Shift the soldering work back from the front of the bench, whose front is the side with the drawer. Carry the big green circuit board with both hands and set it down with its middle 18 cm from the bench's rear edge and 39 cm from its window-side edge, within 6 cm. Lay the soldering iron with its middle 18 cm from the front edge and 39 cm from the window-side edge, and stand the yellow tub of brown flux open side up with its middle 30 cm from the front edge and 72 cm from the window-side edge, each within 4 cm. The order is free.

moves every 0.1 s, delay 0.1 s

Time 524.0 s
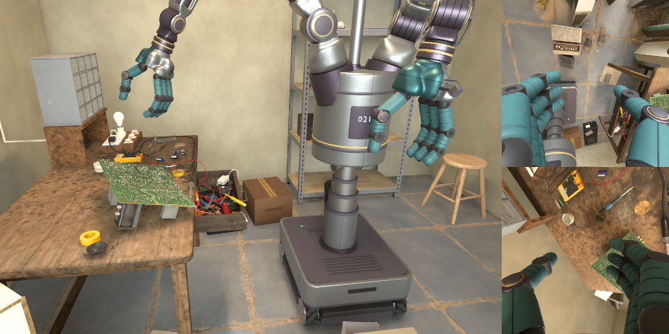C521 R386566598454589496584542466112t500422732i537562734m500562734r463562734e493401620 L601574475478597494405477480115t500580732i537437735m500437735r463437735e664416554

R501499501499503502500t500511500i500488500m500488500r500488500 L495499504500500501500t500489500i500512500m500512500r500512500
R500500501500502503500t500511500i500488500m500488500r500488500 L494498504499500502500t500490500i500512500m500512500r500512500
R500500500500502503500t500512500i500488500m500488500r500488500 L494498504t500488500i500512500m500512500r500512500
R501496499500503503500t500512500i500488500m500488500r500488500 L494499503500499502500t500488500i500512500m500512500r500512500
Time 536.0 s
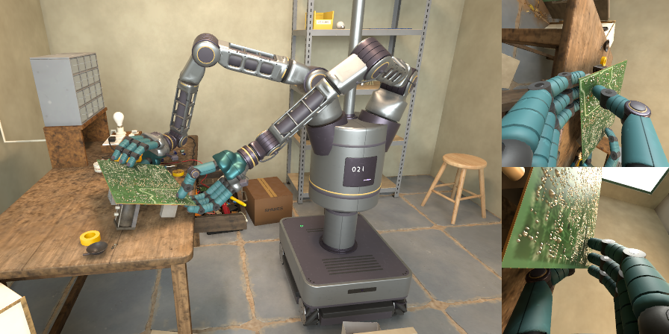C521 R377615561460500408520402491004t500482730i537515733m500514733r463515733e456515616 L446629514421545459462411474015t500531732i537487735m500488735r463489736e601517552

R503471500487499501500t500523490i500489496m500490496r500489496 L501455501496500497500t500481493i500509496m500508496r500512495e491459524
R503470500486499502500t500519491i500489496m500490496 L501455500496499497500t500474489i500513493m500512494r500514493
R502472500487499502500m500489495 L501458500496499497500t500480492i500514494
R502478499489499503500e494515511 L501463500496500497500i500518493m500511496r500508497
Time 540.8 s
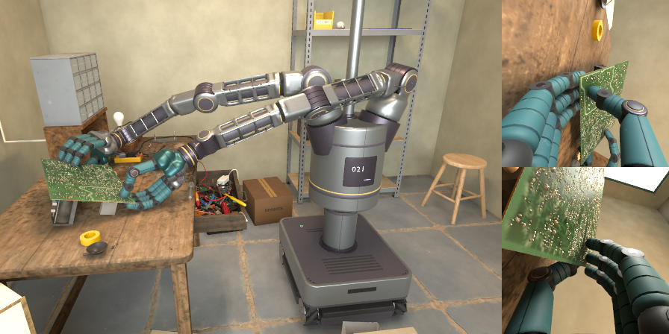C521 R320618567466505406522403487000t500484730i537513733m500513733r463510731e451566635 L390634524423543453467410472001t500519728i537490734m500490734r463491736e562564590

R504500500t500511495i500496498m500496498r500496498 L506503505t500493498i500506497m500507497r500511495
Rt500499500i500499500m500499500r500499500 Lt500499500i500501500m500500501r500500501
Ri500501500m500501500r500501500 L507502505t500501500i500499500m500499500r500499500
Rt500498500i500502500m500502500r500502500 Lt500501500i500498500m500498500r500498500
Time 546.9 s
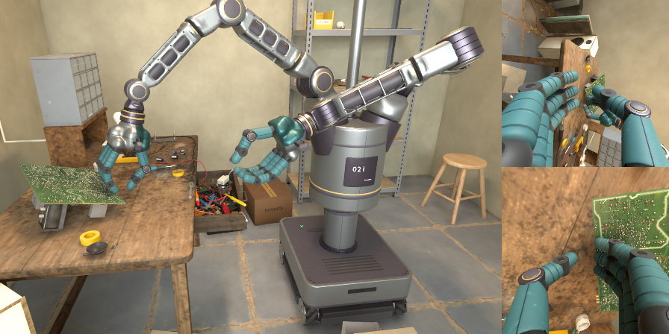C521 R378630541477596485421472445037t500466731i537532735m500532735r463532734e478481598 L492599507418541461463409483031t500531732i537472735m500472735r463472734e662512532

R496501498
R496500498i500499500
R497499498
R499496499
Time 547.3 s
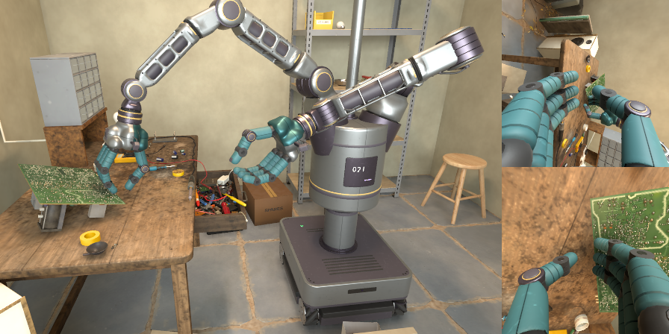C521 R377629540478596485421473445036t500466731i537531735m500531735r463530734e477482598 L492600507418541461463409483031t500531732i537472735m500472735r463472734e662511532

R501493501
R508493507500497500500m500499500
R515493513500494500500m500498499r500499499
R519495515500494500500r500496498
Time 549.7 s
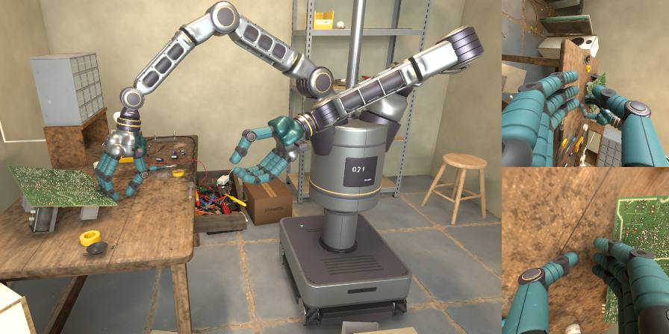C521 R375637542480597483428474436036t500467731i537531735m500531734r463529734e472488600 L492600507418541461463409482031t500531732i537472735m500472735r463472734e662511532

Rr500503501
Rr500504501
hold
R501498502t500496501i500503500m500503501r500507501
R506493510500500499500t500490501i500509500m500509500r500514500
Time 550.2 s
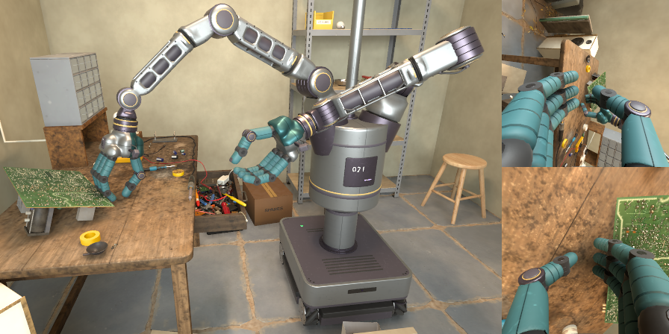C521 R373637541480597483428474436036t500467731i537531735m500531734r463530735e472489599 L492600507418541461463409483031t500531732i537472735m500472735r463472734e662511532

R513487519501500498500t500482501i500514500m500514500r500521500
R519479529502500498500t500485500i500513500m500513500r500514500
R524475534503499497500t500492500i500508500m500508500r500505500
R526476537503499496500r500498500
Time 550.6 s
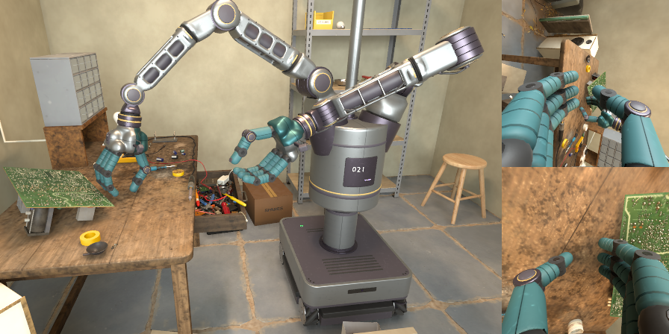C521 R379632550482597485428476435065t500451732i537545735m500545735r463549735e477479605 L492600507418541461463409483031t500531732i537472735m500472735r463472734e662512532

R526480538503500495500
R527486540504500495500
R528491541504500495500
R529494541504500494500
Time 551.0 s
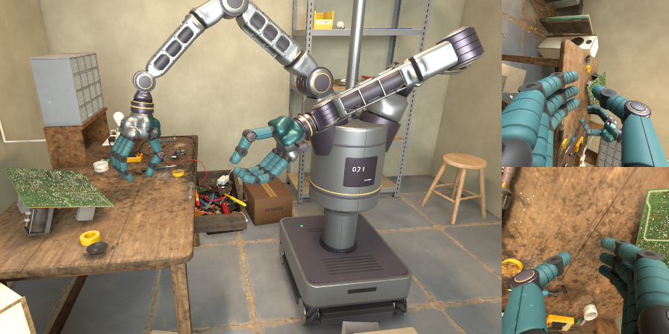C521 R391625566486598489427482434067t500451732i537546735m500546735r463547735e484468612 L492600507418541461463409483031t500531732i537472735m500472735r463472734e662512532

R528495541504500494500
R528495542505500495500
R529496542504500495500
R529496542504500495500
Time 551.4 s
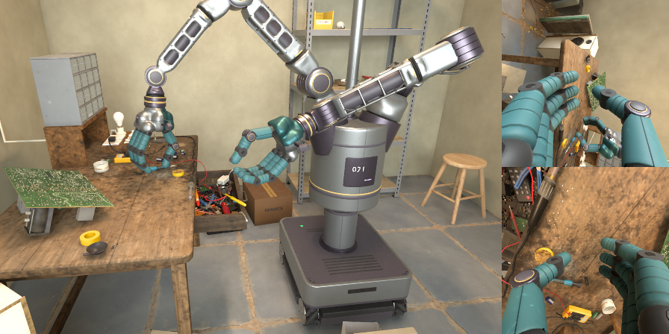C521 R403624583491599493426489433067t500451732i537546735m500546735r463547735e490461617 L492600507418541461463409483031t500531732i537472735m500472735r463472734e662512532

R527496541504500494500
R523496534504500495500
R518497527503500496500e502497507
R515498520503500497500
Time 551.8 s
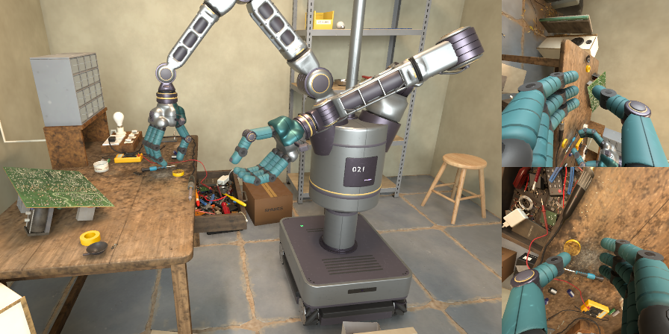C521 R414623600497600498426496433067t500451732i537546735m500546735r463547735e494457621 L492600507418541461463409483031t500531732i537472735m500472735r463472734e662512532

R510497516502500497500
R506498509
R502498504501500499500
hold
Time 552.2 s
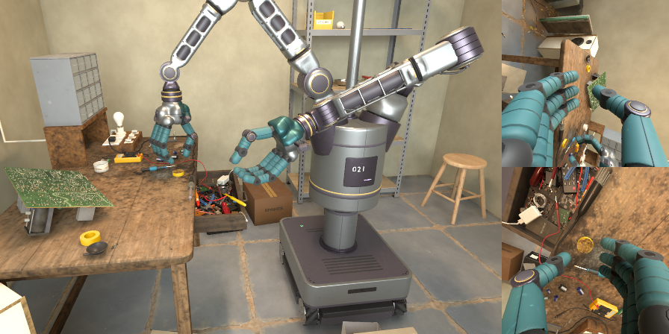C521 R417623604499600499426499433067t500451732i537546735m500546735r463547735e495456622 L492600507418541461463409483031t500531732i537472735m500472735r463472734e662512532

hold
R501509501
R501519501
R501528500
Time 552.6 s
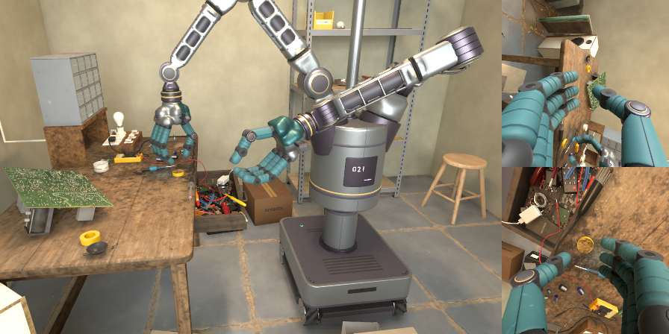C521 R417627604500600500426500433067t500451732i537546735m500546735r463547735e493458621 L492599507418541461463409482031t500531732i537472735m500472735r463472734e662512532

R502529500
R502524501
R502517501
R501511501
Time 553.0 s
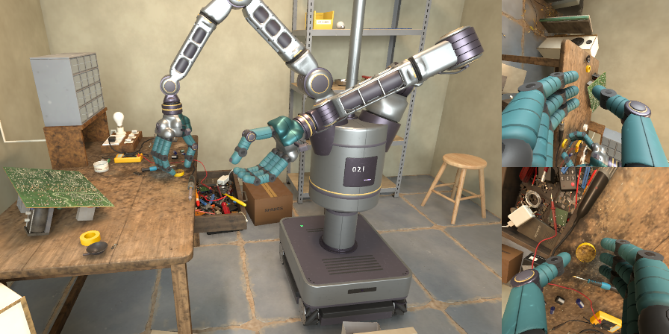C521 R417637604500600500426500433067t500451732i537546735m500546735r463547735e486464619 L492600507418541461463409482031t500531732i537472735m500472735r463472734e662511532

R501508501
R500504501
R501505501
Rt500501500
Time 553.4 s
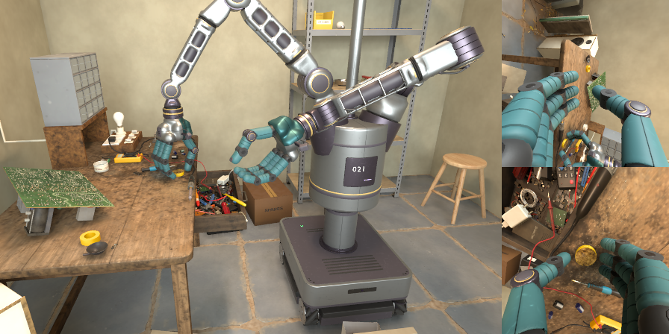C521 R417640603499600500426500433067t500450732i537546734m500546734r463546735e485465619 L492599507418541461463409483031t500531732i537472735m500472735r463472734e662512532

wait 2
R501503501t500503500i500498500m500498500r500497500
R501502501t500509500i500492500m500492500r500492500
Rt500512500i500488500m500488500r500488500
Rt500513500i500488500m500488500r500488500
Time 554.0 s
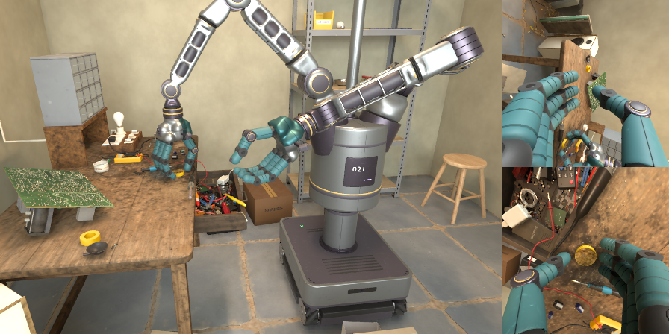C521 R417640604500600500426500433060t500453732i537542734m500542734r463542735e486465619 L492600507418541461463409483031t500531732i537472735m500472735r463472734e662512532

R501502501t500503499i500499500m500499500r500499500
Rt500506498i500498499m500498499r500498499
Rt500509497i500498499m500497499r500498499
Rt500510498i500497500r500497500
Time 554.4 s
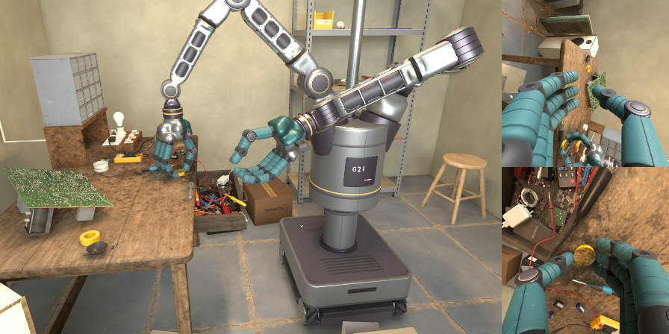C521 R417640604500600500426500433047t500460731i537535734m500535734r463535734e485465619 L492600507418541461463409483031t500531732i537472735m500472735r463472734e662512532

Ri500497500m500496500r500497500
hold
Rr500498500
R500500500
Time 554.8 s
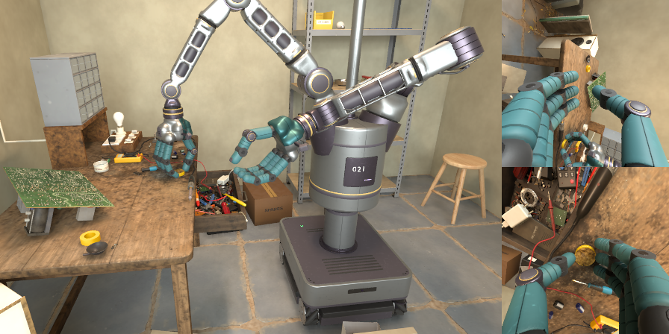C521 R417640604499600500426500433045t500462731i537532734m500536734r463531734e486465619 L492599507418541461463409483031t500531732i537472735m500472735r463472734e662512532

R500496500
R500490500
R500482501i500498500m500491498r500499500
R498476502500501500500t500506499
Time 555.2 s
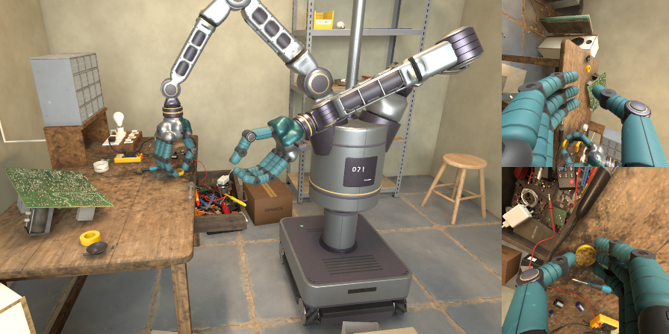C521 R417637604499600500426499433045t500464731i537531734m500537735r463531734e488463620 L492600507418541461463409483031t500531732i537472735m500472735r463472734e662512532

R496478502500502500500
R494483502m500490498r500499500
R496490502t500507499i500499500
hold
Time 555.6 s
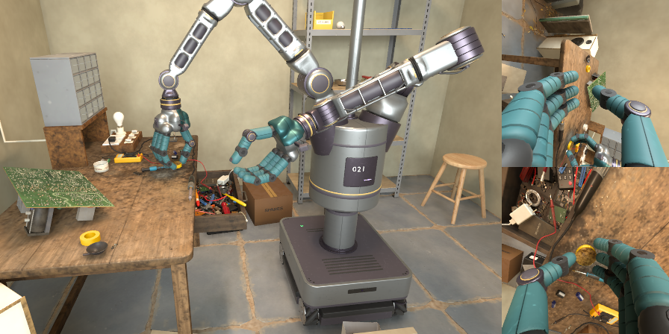C521 R415630604499600500425500434045t500464731i537530734m500537735r463530734e490460620 L492600507418541461463409483031t500531732i537472735m500472735r463472734e662512532

R501499501500501500500m500489497r500499500
hold
R501498501
R499498502i500499500r500499500
R488498505500503500500t500506498
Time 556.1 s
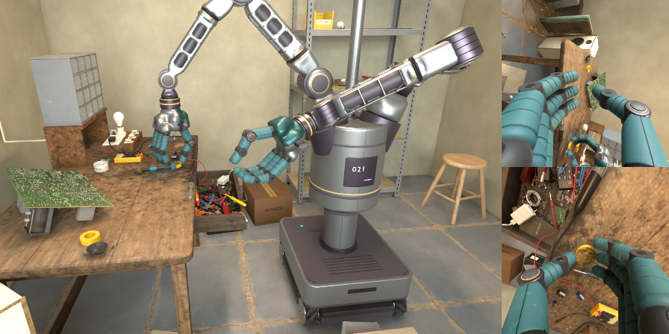C521 R415630604499600500424500435045t500464732i537529733m500537735r463529734e490461620 L492600507418541461463409483031t500531732i537472735m500472735r463472734e662512532

R474498509500508500500m500490498
R461498513499512500500m500491498
R453498515499514500500t500505499i500501500r500501500e474526504
R450498516500515501500m500490497
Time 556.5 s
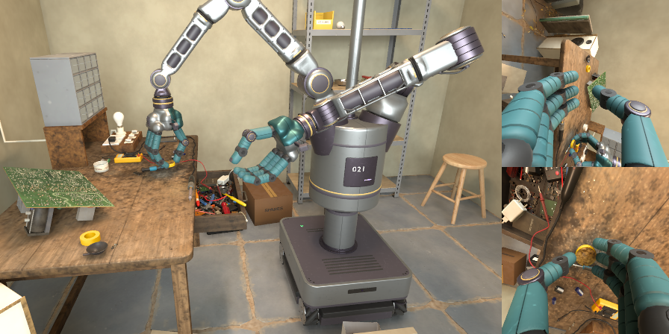C521 R402629608500600500416500445045t500464732i537528733m500537735r463528734e482468621 L492600507418541461463409482031t500531732i537472735m500472735r463472734e662511532

R450498516500516501500
R450498516500516502500
R449499517500515502500
R450501516500515502500
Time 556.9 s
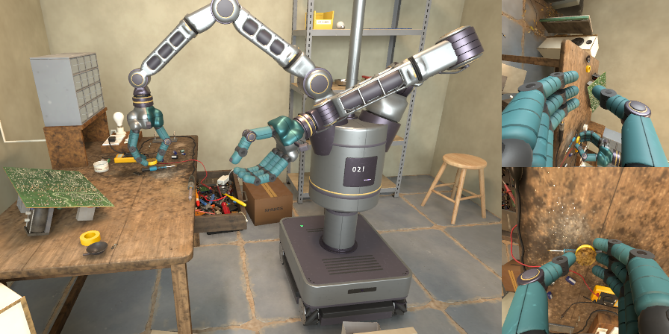C521 R380629615502600500406502467045t500463732i537529733m500537735r463529734e471482621 L492600507418541461463409482031t500531732i537472735m500472735r463472734e662511532

R453505515500514503500
R465512511500510503500
R478518507500507503500
R488518505
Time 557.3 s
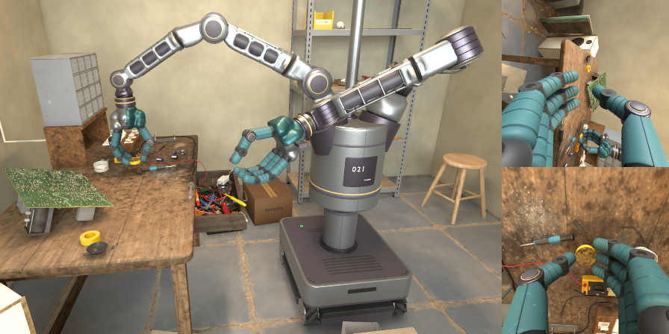C521 R363633620502600500401502484045t500463732i537529734m500537735r463529734e461499622 L492600507418541460463409482031t500531732i537472735m500472735r463472734e662511532

R494514503500501503500
R498509502500501503500
R500504501
R501501501
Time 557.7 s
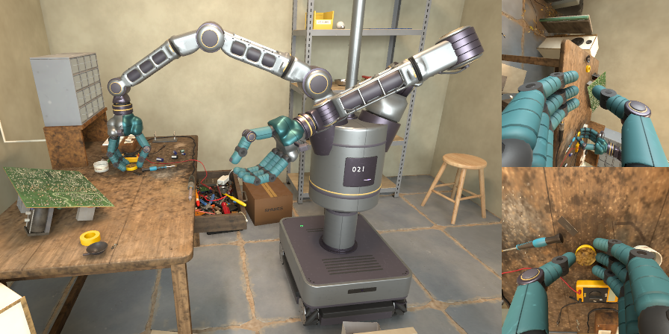C521 R360639621500600500401500487045t500463732i537529734m500536735r463529734e460502622 L492599507418541461463409483031t500531732i537472735m500472735r463472734e662512532

hold
Rt500507498i500499500m500490498r500499500
hold
Rt500505499m500492499
R501500501t500502500i500501500m500497500r500501500
Rt500499500m500501500
R501500501t500499500i500502500m500501500r500502500
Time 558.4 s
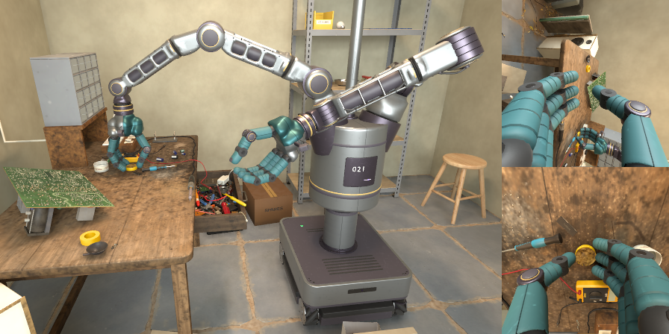C521 R360639621500600500401500487046t500462732i537529733m500536735r463529734e460502622 L492600507418541461463409483031t500531732i537472735m500472735r463472734e662512532

R501498501t500498500i500503500m500502500r500503500
R502490501t500497500i500504500m500502500r500504500
R503481500t500494499i500508500m500506499r500508500
R507469497t500490500i500513501m500510500r500513501
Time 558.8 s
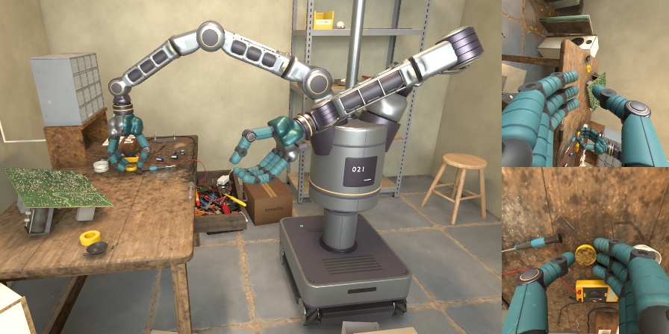C521 R360637621499600500401499487051t500460732i537533734m500539735r463532734e461499622 L492600507418541461463409483031t500531732i537472735m500472735r463472734e662512532

R515465492t500492500m500507500r500512501
R527469483t500495500i500508501m500503500
R538478476
R543485472
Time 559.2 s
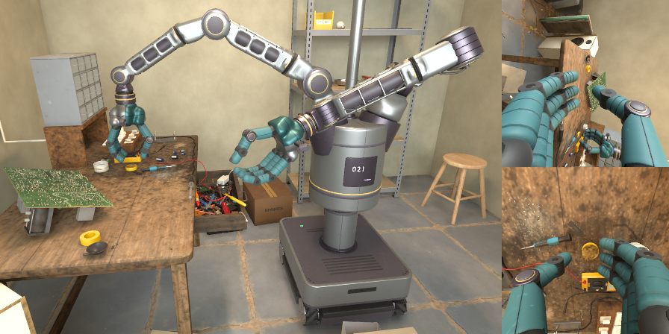C521 R368625615498600500401498487066t500452732i537545735m500546735r463545735e470484619 L492599507418541461463409483031t500531732i537472735m500472735r463472734e662512532

R544488472e521473491
R545493472
R545496472
R546498470
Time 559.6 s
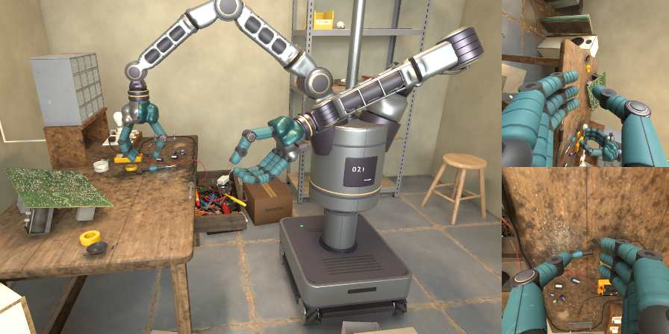C521 R387622603497600500401497487067t500451732i537545735m500546735r463545735e482470615 L492600507418541461463409483031t500531732i537472735m500472735r463472734e662512532

R545499471
R545499471
R545499472
R545499471
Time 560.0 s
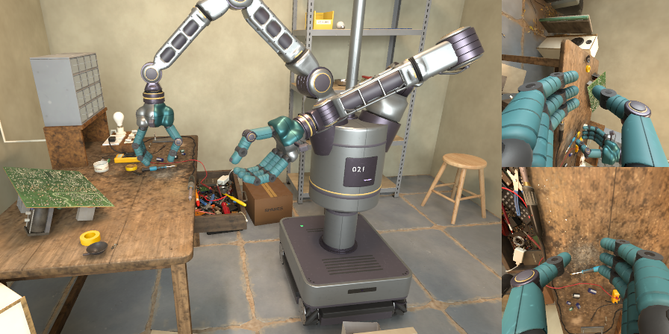C521 R405622590497600500401498487067t500451732i537545735m500546735r463545735e491461612 L492600507418541461463409483031t500531732i537472735m500472735r463472734e662512532

R545499472
R545499471
R543499472
R537499476
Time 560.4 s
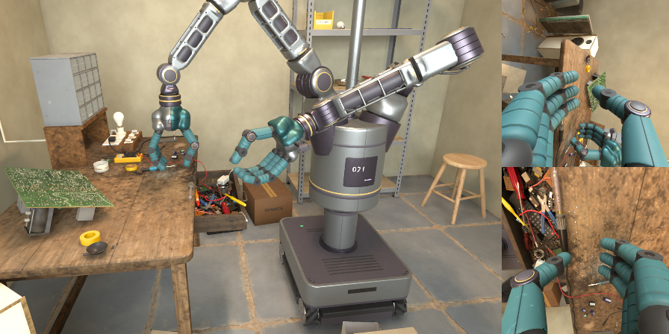C521 R425622577498600500401498487067t500451732i537545735m500546735r463545735e499455610 L492600507418541461463409483031t500531732i537472735m500472735r463472734e662512532

R530499482
R522499487
R515498492
R508498496
